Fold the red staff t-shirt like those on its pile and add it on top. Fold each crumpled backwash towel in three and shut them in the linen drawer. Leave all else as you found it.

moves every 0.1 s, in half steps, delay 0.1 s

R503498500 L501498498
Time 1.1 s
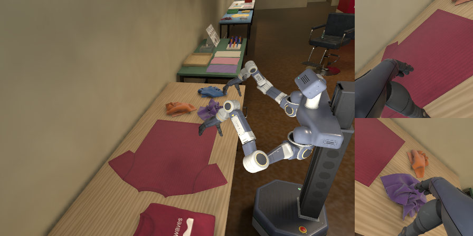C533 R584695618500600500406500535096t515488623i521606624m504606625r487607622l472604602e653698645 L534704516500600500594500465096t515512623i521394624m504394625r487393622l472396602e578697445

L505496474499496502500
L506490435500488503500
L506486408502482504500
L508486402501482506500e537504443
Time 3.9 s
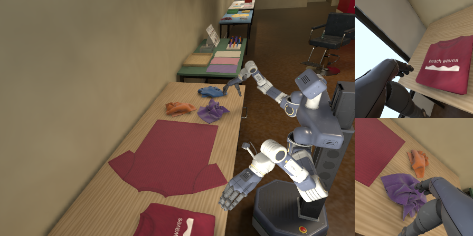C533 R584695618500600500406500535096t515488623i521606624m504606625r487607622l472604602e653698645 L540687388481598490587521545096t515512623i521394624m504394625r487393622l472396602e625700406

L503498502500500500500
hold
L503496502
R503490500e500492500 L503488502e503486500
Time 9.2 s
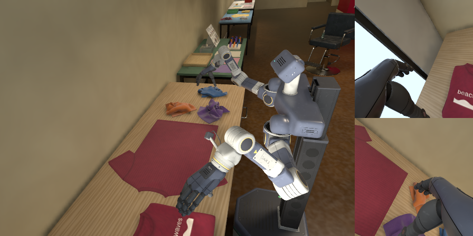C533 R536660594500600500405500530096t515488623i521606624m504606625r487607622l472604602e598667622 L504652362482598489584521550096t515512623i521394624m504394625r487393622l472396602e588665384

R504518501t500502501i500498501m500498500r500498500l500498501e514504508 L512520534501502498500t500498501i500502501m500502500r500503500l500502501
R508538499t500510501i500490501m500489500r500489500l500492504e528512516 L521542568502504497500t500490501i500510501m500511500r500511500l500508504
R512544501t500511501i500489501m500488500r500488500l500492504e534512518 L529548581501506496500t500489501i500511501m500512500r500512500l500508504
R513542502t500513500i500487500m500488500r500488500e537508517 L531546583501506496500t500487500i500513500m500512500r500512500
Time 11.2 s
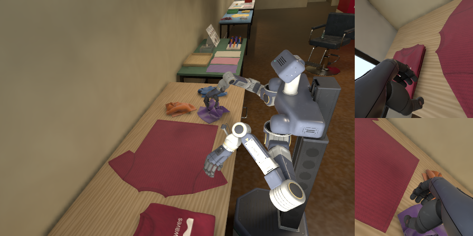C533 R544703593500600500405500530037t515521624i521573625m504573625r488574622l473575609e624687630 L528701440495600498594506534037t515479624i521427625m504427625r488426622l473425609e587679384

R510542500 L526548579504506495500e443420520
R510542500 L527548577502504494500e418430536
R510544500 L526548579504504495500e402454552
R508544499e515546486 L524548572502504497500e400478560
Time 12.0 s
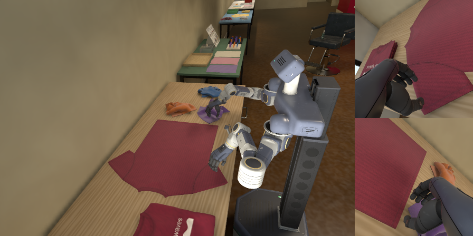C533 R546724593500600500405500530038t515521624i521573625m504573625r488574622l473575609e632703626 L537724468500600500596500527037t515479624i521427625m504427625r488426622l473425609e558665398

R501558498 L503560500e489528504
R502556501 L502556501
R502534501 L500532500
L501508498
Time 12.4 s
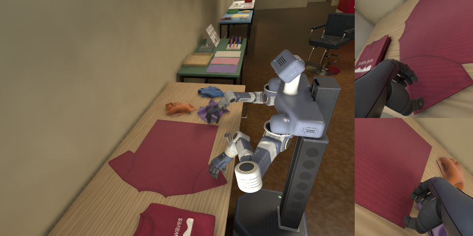C533 R547737593500600500405500530038t515521624i521573625m504573625r488574622l473575609e637710622 L538737468500600500596500527037t515479624i521427625m504427625r488426622l473425609e556671399

hold
hold
hold
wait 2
R503498500
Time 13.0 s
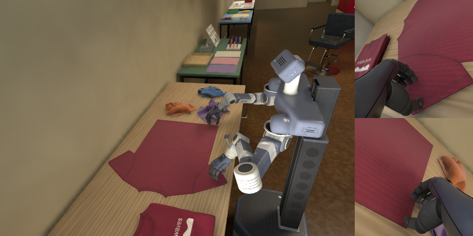C533 R547738593500600500405500530038t515521624i521573625m504573625r488574622l473575609e637711622 L537738468500600500596500527037t515479624i521427625m504427625r488426622l473425609e556672399

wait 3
R501508498 L501508498
R501518498500498500500 L501520498
R501524498 L502524497
R501522498 L501522498
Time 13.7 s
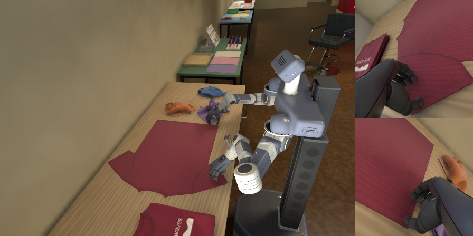C533 R547740593500600500404500529038t515521624i521573625m504573625r488574622l473575609e638712621 L537740468500600500596500527037t515479624i521427625m504427625r488426622l473425609e556673399

R501516498499500502500 L501516498
R503510500 L501510498
R503508500 L503508500
R501508498 L503508500
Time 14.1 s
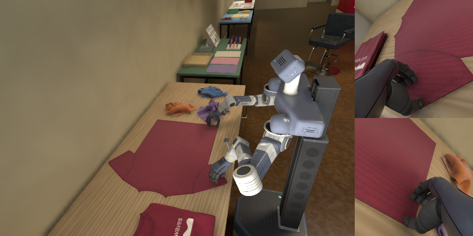C533 R546744593500600500404500529038t515521624i521573625m504573625r488574622l473575609e640714620 L537744468500600500596500527037t515479624i521427625m504427625r488426622l473425609e556675399

R501508498
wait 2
R503506500 Lt500500501
R503504500m500500501 L503504500
Rt500500501i500501501
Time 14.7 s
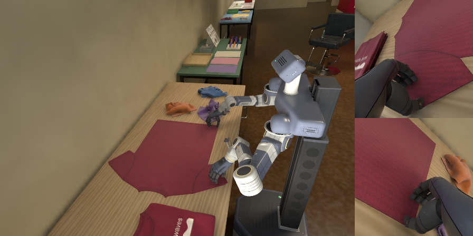C533 R546744592499600500404499529038t515520624i521573625m504573625r488574622l473575609e640714620 L537744468499600500596501527037t515479624i521427625m504427625r488426622l473425609e555676399

hold
Rm500500501
Lt499501500m500501501
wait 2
Rt500502500i500498500m500498501r500499500 Lt500499500m500502500r500501500
R500506500t500507500i500493500m500494500r500495500l500495500 L500504500t500495500i500505500m500506500r500505500l500505500
R497506500 L498504499t500494500
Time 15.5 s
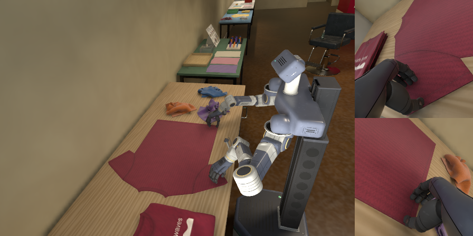C533 R546744593499600500404499529036t515521625i521572626m504573626r488574622l473575609e640714620 L537744468499600500596501527037t515479625i521427625m504428626r488427622l473425609e555676399

R496506502t500507499i500493499m500494499r500495500 L497504498m500505500r500505500
R496506502t500507500i500492500m500495500r500495500l500495500 L497504498t500494500i500505500m500505500r500505500l500505500
R497506500m500495500r500495500l500495500 L495504496t500494500i500505500m500505500r500505500l500505500
R497506500i500494500r500495500l500495500 L495504496t500494500m500505500r500505500l500505500
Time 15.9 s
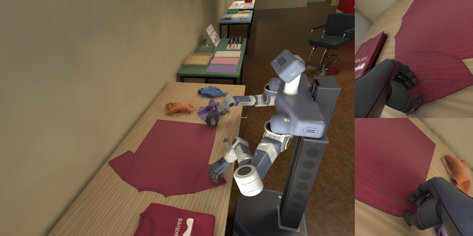C533 R545744593499600500404499529021t515529625i521564626m504565625r488567622l472569609e639714620 L536744467500600500596500527025t515474625i521433625m504434625r488434622l472431609e556675399

R499506502t500506499i500492499m500495500r500495500l500495500 L497506498t501494500i500505500m500505500r500505500l500505500
R499506502t500507499i500492499m500495500r500495500l500495500 L497506498t501494500i500505500m500505500r500505500l500505500
R496506502i500493499m500495500r500495500l500495500 L495504496t501493499i500505500m500505500r500505500l500505500
R496506502t500505500i500493500m500495500r500494500l500495500 L495506496t501493499i500505500m500505500r500505500l500505500
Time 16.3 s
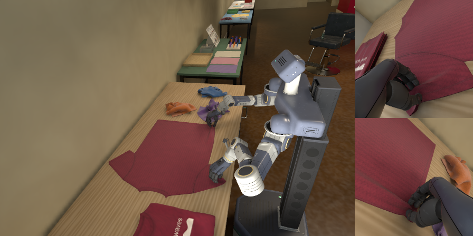C533 R544744593499600500404499529009t515534625i521557626m504560625r488561622l472562609e638714620 L535744467500600500596500527015t515469625i521439625m504440625r488440622l472437609e557675398

R497506500t500505500i500494500m500495500r500494500l500495500 L495506496t500493499i500505500m500505500r500505500l500505500
R497506500t500506500i500493499m500495500r500494500l500494500 L497504498i500505500m500505500r500505500l500505500
Rt500502499i500494498m500495500r500494500l500494500 Lt500495500i500505500m500505500r500505500l500506500e497492500
Rm500495500r500494500l500494500 Lt500495500i500505500m500505500r500506500l500506500
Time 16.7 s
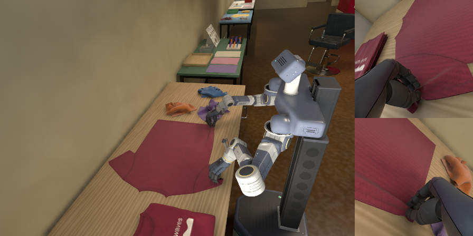C533 R543744594499600500404499529004t515535626i521552626m504554625r488554622l472556609e637714620 L534744467499600500596501527003t515463625i521445626m504446625r488446622l472444609e557675398

Rm500495500r500494500l500494500 Lt500494500i500506500m500505500r500506500l500506500
Rm500494500 Lt500497499i500506499m500506500r500505500l501505500
Rt500511497i499495498m500498499 L503506500t501488497i500506498m500503499
Rt502528489i498487494m501495496 Lt503470488i498515494m501508496
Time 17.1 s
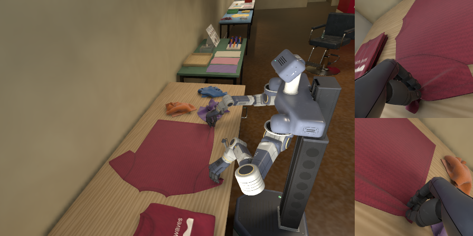C533 R543744594499600500404499529002t515533625i521550625m504549626r487547622l472549610e637713620 L533744467499600500596501527000t514464626i521449626m504450626r487452622l472450610e557673398

Rt505542478i497479489m501491493 Lt506456477i497522489m501511493
Rt506545474i498475487m501489493 Lt507453472i498526486m501513492
hold
Rm501489494
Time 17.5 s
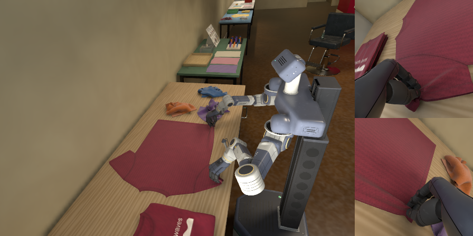C533 R543744594499600500404500529000t515536624i521550626m504550625r488547622l472549609e637713620 L534744467499600500596501527000t514459625i521449626m504449626r488453622l473451609e557673398

Rt506544475
Rm502488494 Lm502513493
hold
Ri497474486
Rt506544474
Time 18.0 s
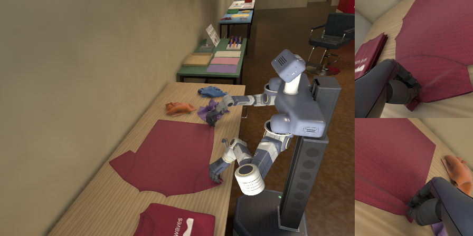C533 R543744594499600499404499529000t515537624i521551626m502548624r488547622l472549609e637713620 L534744467499600500596501527000t512456624i521449626m502449626r488453622l473451609e557674398

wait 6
R499498502500500497500 L497486500501504498500
R496490502499500494500 L492466501501508498500
R496484502499500494500 L489454504500510500500t509464477m504515492
R497480500499500494500 L490452503500510500500t508473481i497520489
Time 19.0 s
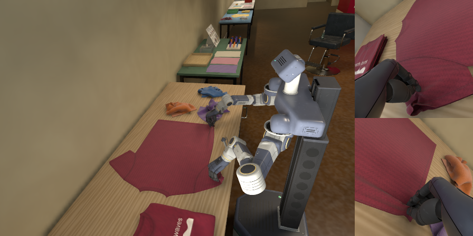C533 R542743594502600499404502529000t515539624i522551626m502548624r488547622l472549609e635712621 L533740467500600500597500524000t512444619i521454624m502451625r488453622l473451609e558671397

R496482502499500494500t506540476 L486456505500510500500t508473482
R494484501498500496500 L481460506500510500500e511468496
R493486502498500496500 L477462508500508500500t503502502i499501499m502502498r500496500l500496500e507468498
R493486502499500494500 L477464508502508501500t503506503i499500500m502501499
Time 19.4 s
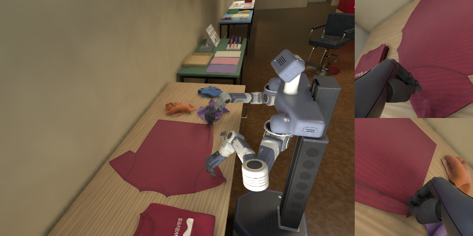C533 R541739594505600498404506529000t514544623i522552626m502548624r488547622l472549609e631709623 L529731468500600500599500517000t513444619i522454624m503451626r488453622l473451609e561664396

R493486502498500493500 L477464508502510501500t503502501i499502499m502502498
R492486501 L478464506500510500500t503493496i499509497m501506497
R490488503498500496500e481480506 L475466507500510500500t502495497i499508498m501506497
R489488504499500494500 L470466510500510500500t501499498i500505498m500504497
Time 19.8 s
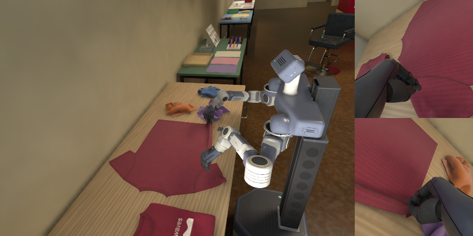C533 R539736595509599497405510529000t514544622i522552626m502548624r488547622l472549609e627706624 L524723470500600500599500510000t514444620i522452625m504449626r488449622l473448609e563659395

R489488504499500494500 L467468511500510500500t499510502i500499500m500500499e493506502
R490490503499500494500 L467468511502510501500t499511503i500498501m500499500e492522501
R490488503499500494500 L468468509502510501500t499507502i500498500m501500500e492514504
R490488503498500496500 L471470509500510500500t498506502m500500501
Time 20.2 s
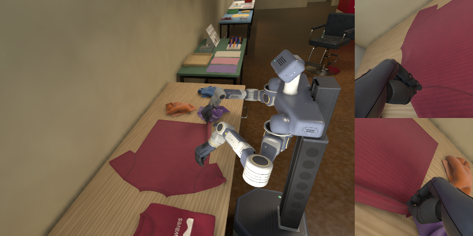C533 R537734596514599496405515529000t514544622i522553626m502548624r488547622l472549609e622702625 L516716472500600500600500502000t514448619i523452625m503450625r488449622l473448609e562660396

R496492502 L482482507i501499500
L496494502499502502500i501498501
R502498501500500500500 Lt497506501i502497501m500499500
hold
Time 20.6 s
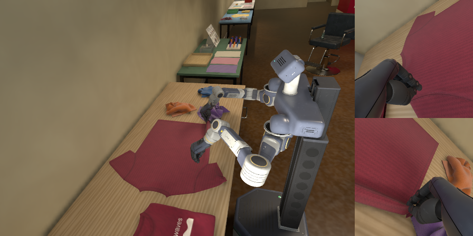C533 R536733596516599495406517529000t514544622i522553626m502548624r488547622l472549609e620701625 L512712474500600500600500498000t514448619i524453625m503451626r488449622l473448609e561660397

R501500498 Li502497501
Lt496506501
hold
L503500500t496507501
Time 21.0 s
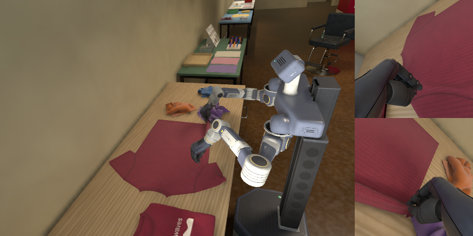C533 R535733596516599495406517529000t514544622i522553626m502548624r488547622l472549609e620701625 L512712473500600500600500498000t514449618i525452625m503451625r488449622l473448609e561660396

Li502496501
hold
Lt495506502
hold
L507506500500498500500t495508502i503493502m499495501r500497500l499497500
L517518500500494500500t495522504i504482504m499483503r499487501l497486502
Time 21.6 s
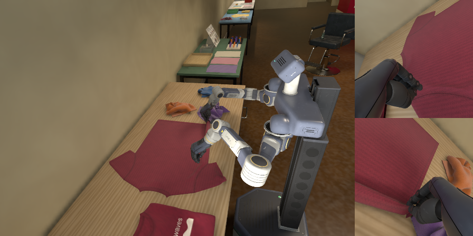C533 R535733596516599495406517529000t514544622i522553626m502548624r488547622l472549609e620701625 L512712473500600500600500498000t514450617i525453625m503452625r488449622l473448609e561660396

L526528499500492500500t495537503i504468504m499473502r500476501l498475502
L527528500502492501500t495541503i503466503m499467502r500474500l500474500
L529528501500490500500t500526501i499474501m501480499l501482499
L527528500500490500500t502512501i499486500m502488499r500489499l502489498
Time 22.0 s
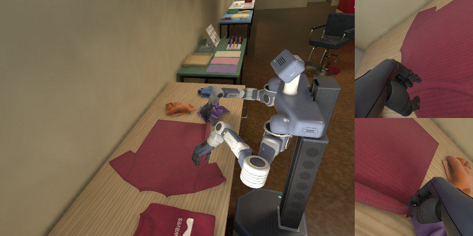C533 R535733596516599495406517529000t514544622i522553626m502548624r488547622l472549609e620701625 L516717473500600500600500503038t509481621i528429629m502427627r487428623l470425612e560662397

L527528500500490500500t503503501i498491498m502496498r500493499l501493499
L527530500500490500500t503500501i497495498l501496499e486508509
L527530500500492500500t502499501i497496498
L527528500500492500500t502499501i497501498
